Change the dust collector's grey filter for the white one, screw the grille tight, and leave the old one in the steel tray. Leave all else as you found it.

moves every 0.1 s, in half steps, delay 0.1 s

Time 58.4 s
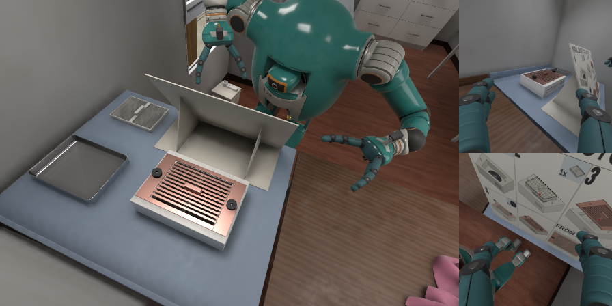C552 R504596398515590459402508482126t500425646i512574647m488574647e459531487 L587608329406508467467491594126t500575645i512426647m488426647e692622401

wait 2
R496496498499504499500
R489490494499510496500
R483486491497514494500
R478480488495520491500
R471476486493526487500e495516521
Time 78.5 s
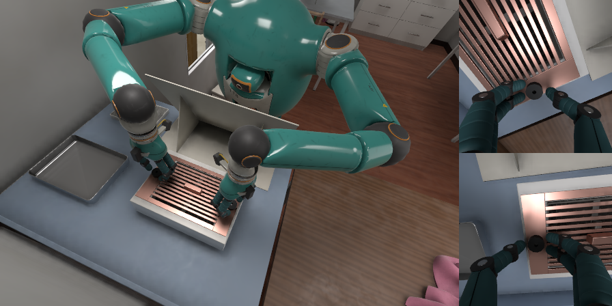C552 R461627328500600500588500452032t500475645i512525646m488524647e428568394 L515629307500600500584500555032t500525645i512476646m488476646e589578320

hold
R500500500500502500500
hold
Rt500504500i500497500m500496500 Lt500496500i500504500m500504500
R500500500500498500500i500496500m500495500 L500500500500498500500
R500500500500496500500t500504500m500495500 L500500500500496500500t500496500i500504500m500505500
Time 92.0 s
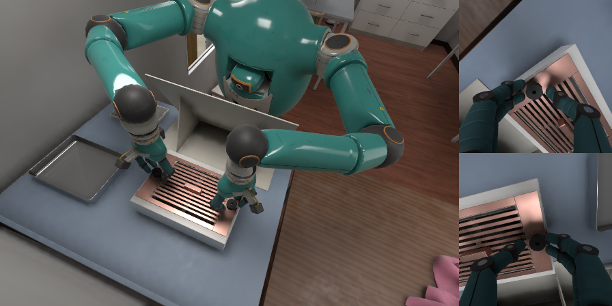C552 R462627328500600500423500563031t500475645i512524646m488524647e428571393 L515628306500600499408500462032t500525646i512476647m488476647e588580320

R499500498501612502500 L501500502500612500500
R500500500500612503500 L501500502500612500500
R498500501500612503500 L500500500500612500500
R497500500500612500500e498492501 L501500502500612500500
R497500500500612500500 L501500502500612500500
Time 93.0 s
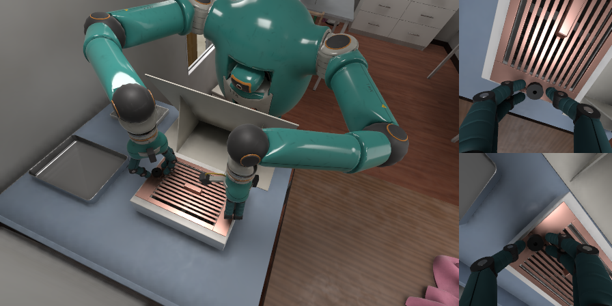C552 R461627328500600500594500534031t500475645i512524646m488524647e428570393 L515628307500600499514501599032t500525646i512476647m488476647e588578320

R501500502500608503500 L502500499500608500500
R501500502498594501500 L499500498500594500500
R498502501500574500500 L500500500500572500500
R498502501500540500500 L500500500500540500500
R500500500500514500500 L500500500500514500500
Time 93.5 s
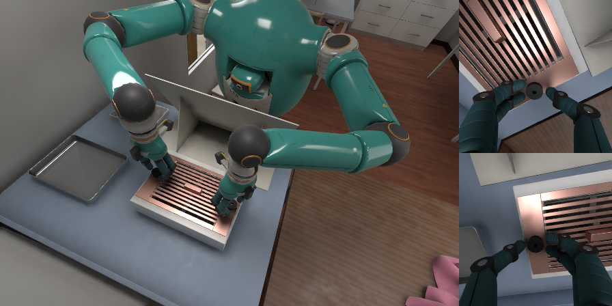C552 R461627328500600500582500443031t500475645i512524646m488524647e428570394 L515628307500600500588500547032t500525646i512476647m488476647e589578320

R500500500
hold
R500500500500498500500t500504500i500497500m500496500 Lt500496500i500505500m500504500
R500500500500496500500i500496500m500495500 L500500500500498500500t500495500i500506500m500505500
R500500500500496500500t500504500i500496500m500495500 L500500500500496500500t500495500m500505500
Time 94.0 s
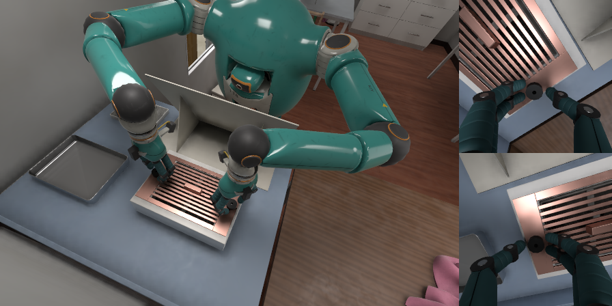C552 R461627328500600500581500442030t500476645i512523646m488523647e428570394 L515628307500600500590500544031t500525646i512477647m488477647e589578320

R500500500500494500500t500504500i500496500m500495500 L500500500500494500500t500495500i500506500m500505500
R500500500500492500500t500504500i500496500m500495500 L500502500500492500500t500495500i500501500m500505500
R500500500500486500500t500499500i500496500m500500499 L500502500500486500500t500497500m500505500
R500500500500478500500t500499500i500496500m500500499 L500500500500478500500t500497498i500504498m500502499
R500500500500460500500i500496500 L500500500500460500500t500492497i500509497m500506498
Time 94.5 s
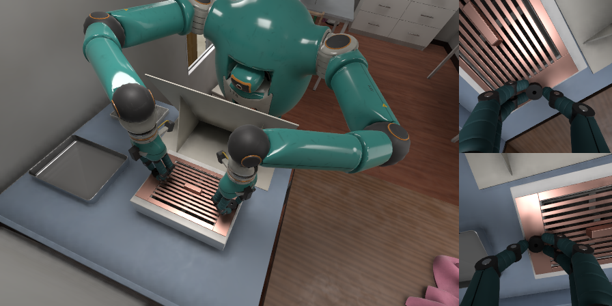C552 R461627328500600500586500448021t500480646i512517646m488519647e428570394 L515628307500600500586500551020t500519646i512481647m488482647e589578320

R499500498500440500500i500496500 L500500500500440500500t500489496i500511497m500508497
R500500497502418499500t500502500i500499500m500499500 L500500500500418500500t500489496i500510497
R500500497500402497500t500506498i500496498m500496499 L500500500500402500500
R500500497499394498500t500510497i500494498m500494499 L500500500502394499500
R500500497499392498500i500493497m500494498 L498500501502390499500
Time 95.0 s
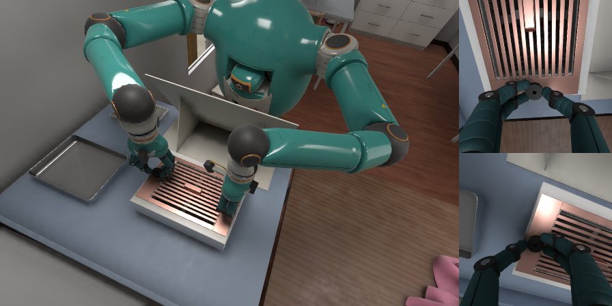C552 R461627328500600501600500509021t500479646i512516647m488518646e428571393 L515628307500600499540501592018t500518645i512483647m488483647e589579320

R503500498500390497500t500511496i500492497m500494498 L499500498500390500500e500496500
R503500498500390497500t500512495i500490496m500493497 L499500498500392500500t500488496i500510497m500508497
R505500497499392498500t500513495i500489496m500492497 L499500498500392500500t500486495i500511496m500509496
R506500498499390498500t500514495i500488496m500491497 L499500498500390500500t500488496i500510497m500508497
R506500498499390498500m500490497 L499500498501392502500t500487495i500511496m500509497
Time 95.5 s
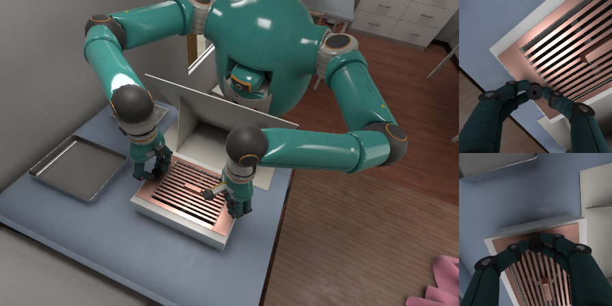C552 R461627328500600500535500594019t500481645i512515646m488517646e428571393 L515628307500600500434501575018t500518645i512483647m488483646e588579320

R507500500500392497500e502494499 L499500498501392502500t500485494i500512496m500511496
R507498500500392497500 L500500497500390500500t500490496i500509497m500507497
R507500500500390497500 L500500497502392499500t500489496i500510497m500508497
R508500501500390497500 L500500497502392499500t500487495i500511496m500510497
R507500503500392497500 L502500499500392500500t500485494i500513496m500511496
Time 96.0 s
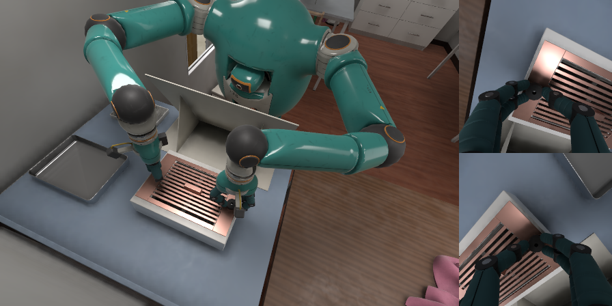C552 R461627327500600500438499579018t500481645i512516647m488517646e428571393 L515628306500600500401500483018t500518645i512483647m488483646e588580320

R507500503500392497500 L502500499500392500500
R507500503500390497500 L502500499500390500500
R505500504500390497500 L502500499500392500500
R505500504500390497500 L502500499500392500500
R503500505500392497500 L502500499500392500500t500488495i500511496m500509497
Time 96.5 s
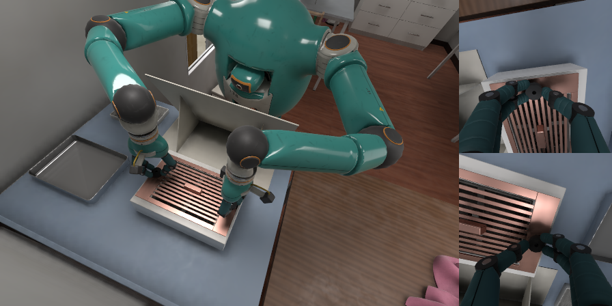C552 R462627328500600500401500488018t500481645i512516647m488518646e428572393 L515628306500600500463500407017t500517645i512483647m488483646e588581320

R503500505500392497500 L502500499500392500500t500487494i500512495m500510496
R503500505500390497500 L503500500500392500500t500486494i500513495m500511496
R501500504502392499500 L501500502501392502500
R501500504502392499500 L501500502501390502500
R500500503502394499500 L500498500502394499500
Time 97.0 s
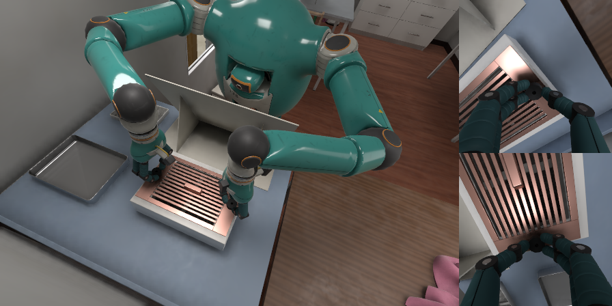C552 R462627328500600500458500409018t500482645i512516647m488518646e428572393 L515628306500600500560500420017t500517645i512483647m488483646e588583320

R500500503500406497500 L500500500502408499500t500488495i500512496m500510496
R501500502500428497500 L500500500500428500500t500486494i500513496m500511496
R501500502500460500500 L500498500500460500500
R501500502501486502500 L500500500500486500500
hold
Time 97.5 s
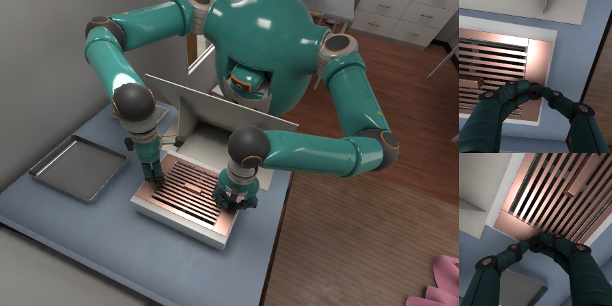C552 R462627328500600500520500402018t500482645i512516647m488518646e428573394 L515628306500600500596500471017t500517645i512483647m488483646e588584320

hold
R501500502500504500500t500509496i500490496m500492497 L499498498500504500500t500491497i500508498m500507498
R501498502500510500500t500503499i500497499m500497499 L499498498500510500500t500497499i500503499m500502499
R501498502500528500500t500499500i500501500m500501500e500492500 L499498498498526501500t500501500i500499500m500499500
R501500502500550500500t500498500i500502500m500502500 L499498498498548501500t500502500i500498500m500498500
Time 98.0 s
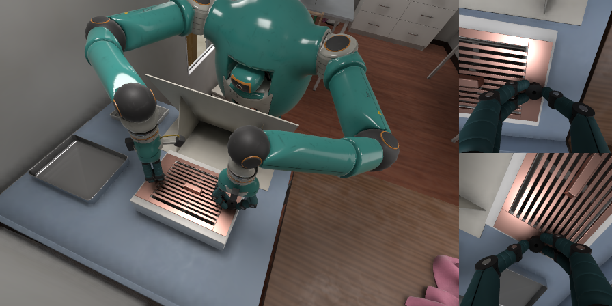C552 R462627328500600500516500401019t500481645i512516647m488519646e428572394 L515628306500600500594500467019t500518645i512482647m488483646e588584320

R500500500500576500500t500496500i500504500m500503500 L499498498500576500500t500503500i500497500m500496500
R500500500501600502500t500495500i500505500m500503500 L500500500499600498500t500504500i500497500m500495500
R502500499501610502500i500508500m500503500 L500500500499610498500t500505500i500495499m500494500
R502500499500612503500i500507500m500502500 L499500498500612500500i500496499m500496500
R502500499498610501500i500504500 L497500500500612500500t500502500m500498500
